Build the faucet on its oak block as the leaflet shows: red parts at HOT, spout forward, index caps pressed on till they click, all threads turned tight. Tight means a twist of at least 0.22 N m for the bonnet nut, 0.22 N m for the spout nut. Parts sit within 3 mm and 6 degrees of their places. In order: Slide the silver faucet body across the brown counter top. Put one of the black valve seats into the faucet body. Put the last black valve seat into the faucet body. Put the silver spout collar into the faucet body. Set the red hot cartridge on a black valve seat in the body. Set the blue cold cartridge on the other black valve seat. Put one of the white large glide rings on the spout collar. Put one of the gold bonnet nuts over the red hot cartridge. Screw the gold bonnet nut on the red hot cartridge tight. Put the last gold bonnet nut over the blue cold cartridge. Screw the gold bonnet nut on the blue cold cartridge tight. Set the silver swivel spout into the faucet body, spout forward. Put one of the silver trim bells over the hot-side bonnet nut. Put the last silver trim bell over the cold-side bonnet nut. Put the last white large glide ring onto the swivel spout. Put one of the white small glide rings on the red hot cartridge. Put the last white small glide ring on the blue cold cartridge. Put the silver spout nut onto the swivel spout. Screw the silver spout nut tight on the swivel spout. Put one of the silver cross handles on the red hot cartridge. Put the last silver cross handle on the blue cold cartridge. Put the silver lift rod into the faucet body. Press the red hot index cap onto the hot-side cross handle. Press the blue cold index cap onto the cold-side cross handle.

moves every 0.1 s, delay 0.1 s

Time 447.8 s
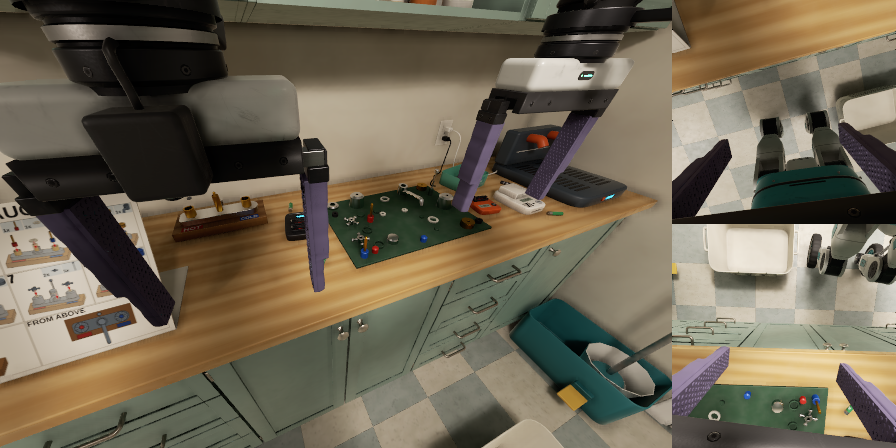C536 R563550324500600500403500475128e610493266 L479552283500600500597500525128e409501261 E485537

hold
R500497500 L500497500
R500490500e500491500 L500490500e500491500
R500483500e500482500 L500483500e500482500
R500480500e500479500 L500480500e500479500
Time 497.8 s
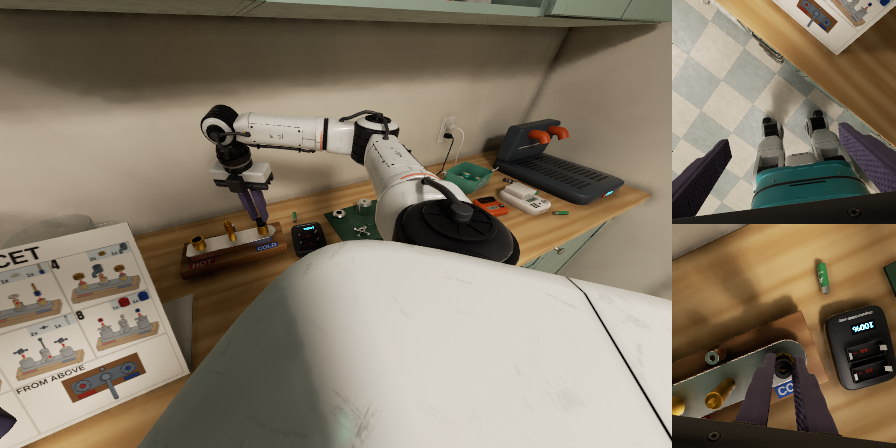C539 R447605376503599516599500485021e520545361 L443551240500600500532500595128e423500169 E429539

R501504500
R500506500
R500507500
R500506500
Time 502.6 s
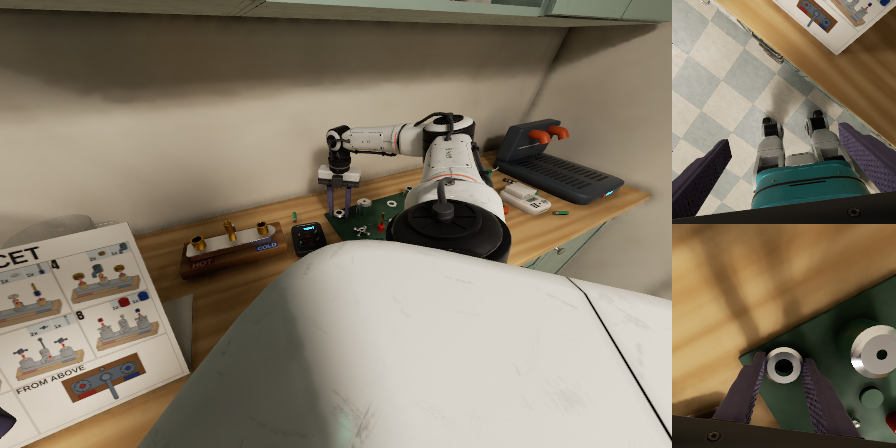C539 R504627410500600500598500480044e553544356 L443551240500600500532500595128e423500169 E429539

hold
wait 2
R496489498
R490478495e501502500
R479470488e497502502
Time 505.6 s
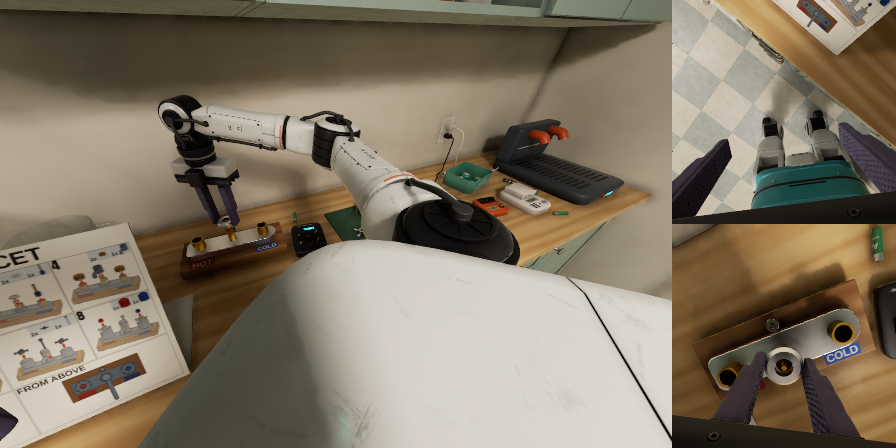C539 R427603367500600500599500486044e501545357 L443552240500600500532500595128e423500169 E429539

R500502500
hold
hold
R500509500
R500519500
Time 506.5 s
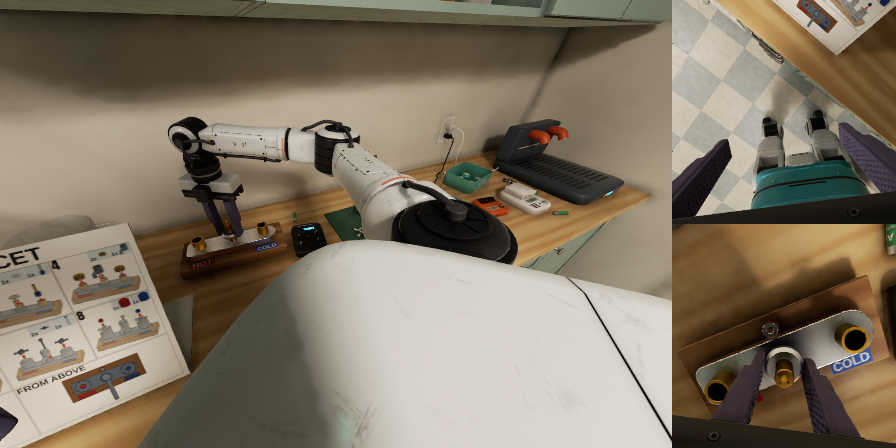C539 R427614367500600500599500486044e501549357 L443552240500600500532500595128e423500169 E429539

R500505500
hold
hold
R500500500500500500512
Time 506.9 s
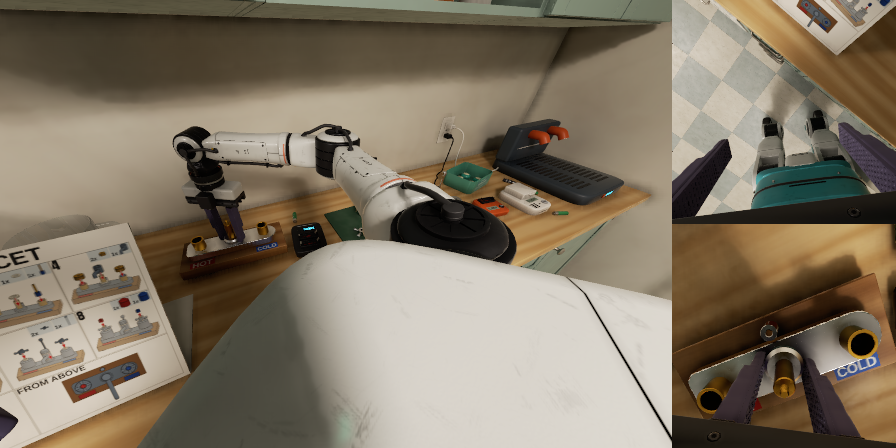C539 R427616367500600501599500486044e501550357 L443552240500600500532500595128e423500169 E429539

hold
hold
hold
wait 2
R500498500
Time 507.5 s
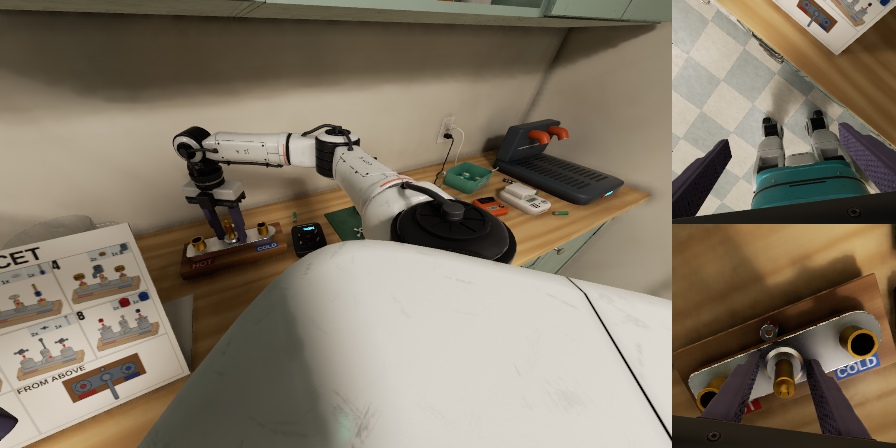C539 R427616367500600500599500486056e501550357 L443552240500600500532500595128e423500169 E429539

R500488500e499491501
R500477500e499489500
R500467500e498489500
R501463500
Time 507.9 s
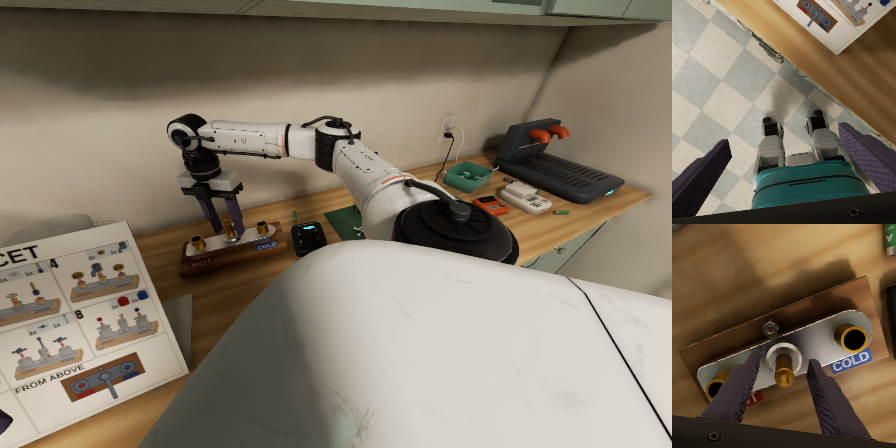C539 R427607367500600501599500486056e501546357 L443551240500600500532500595128e423500169 E429539

R505460501
R511460502500500499469
R526468505
R540478509500501500500
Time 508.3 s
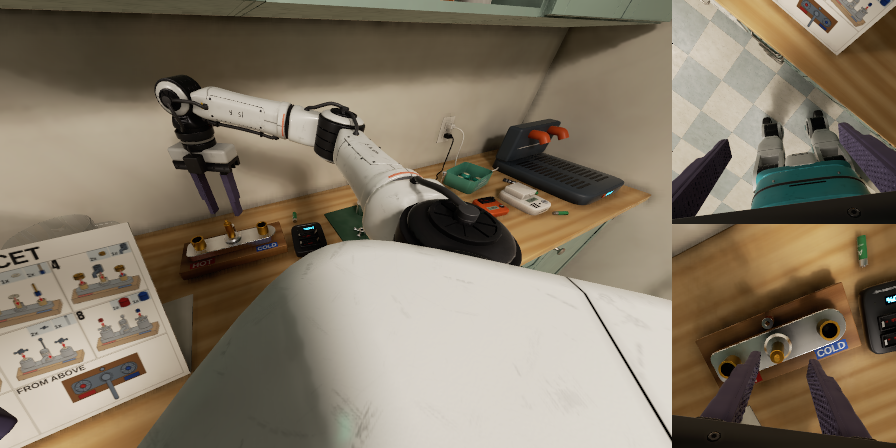C539 R431592368500600501599500486056e502541358 L443552240500600500532500595128e423500169 E429539

R550489511
R556498512
R558504512499501499500
R558506511
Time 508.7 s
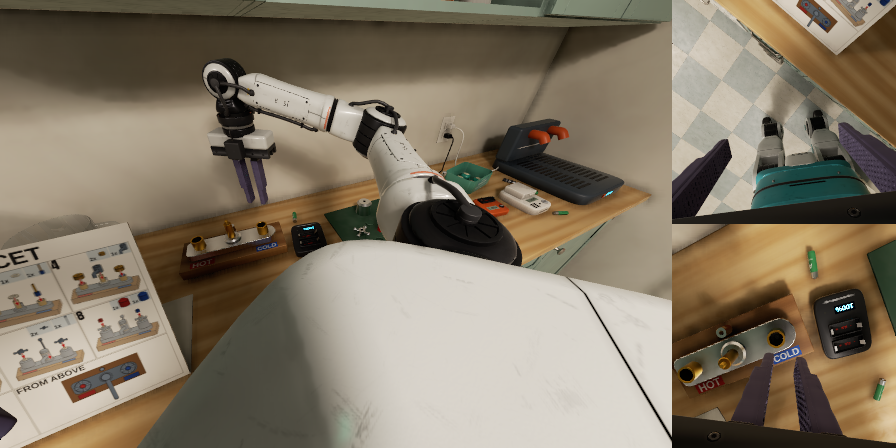C539 R456588373500600501599501484025e528542361 L443552240500600500532500595128e423500169 E429539

R557507511
R557507512499501499500
R558507512
R558507512e547505484
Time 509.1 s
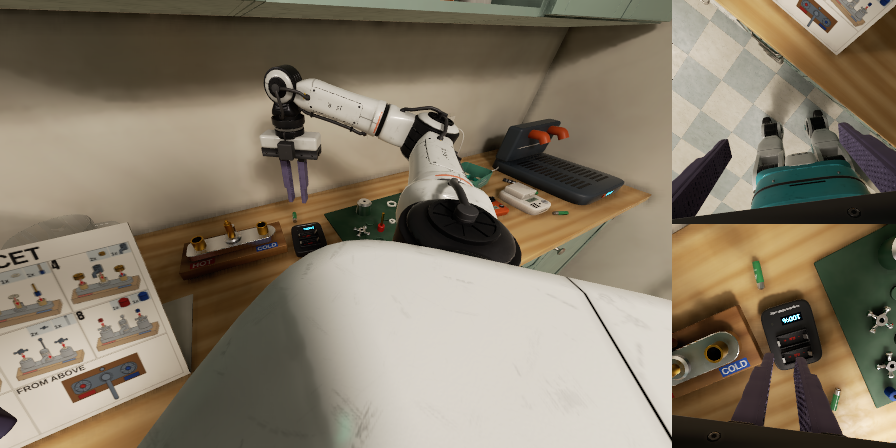C539 R482591379500600500599500483025e551544357 L443552240500600500532500595128e423500169 E429539

R557507512500501499500e544506481
R557507512e541507478 Le500500500
R557507512500501500500e540499476
R557508511e538488473 Le500498500
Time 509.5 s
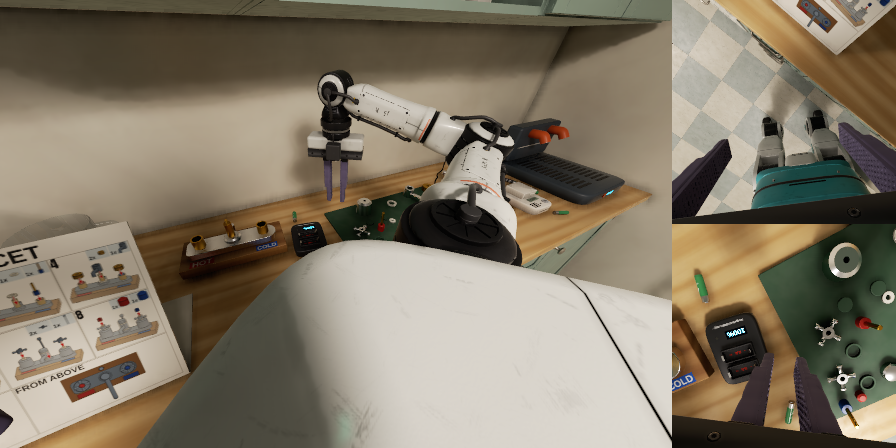C539 R504593383500600500598500482025e566545350 L443551240500600500532500595128e423500169 E429539

R557508512e532486473
R556508512500501499500e527496475
R549513510
R539520508
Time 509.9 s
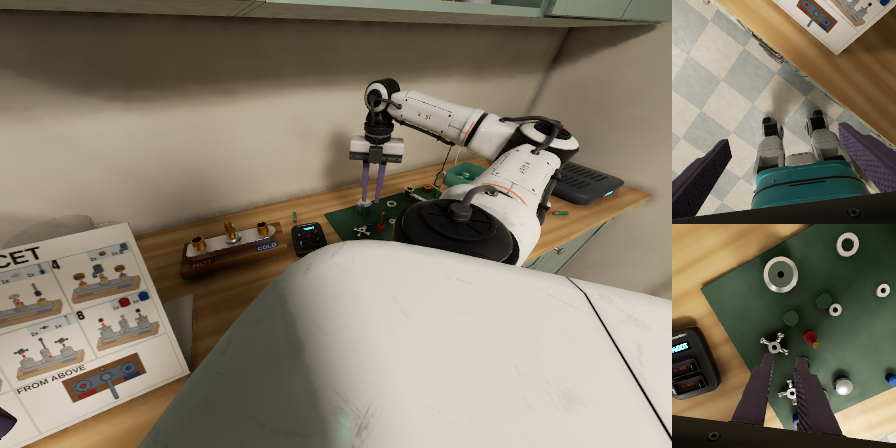C539 R529598388500600500598500481025e581543338 L443552240500600500532500595128e423500169 E429539

R524522505
R510519502
R503512501
hold
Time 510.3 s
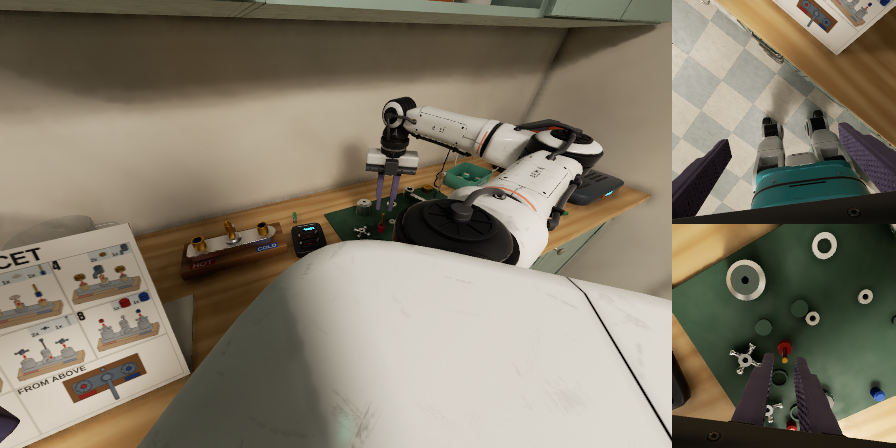C539 R538607390500600500598500481025e585543332 L443552240500600500532500595128e423500169 E429539

hold
hold
R500508499500501500500
R500518498
R500522498e502507498
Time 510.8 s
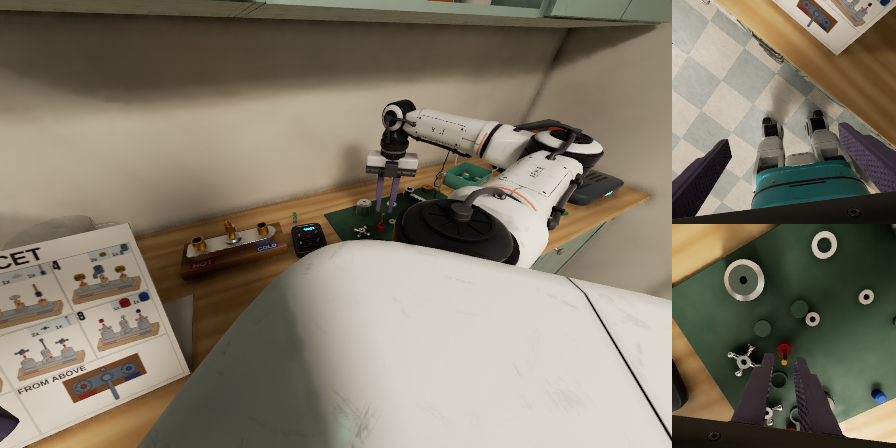C539 R538610390500600500598500480025e586543332 L443552240500600500532500595128e423500169 E429539

R500522499
R500519500
R500515500
R500509500
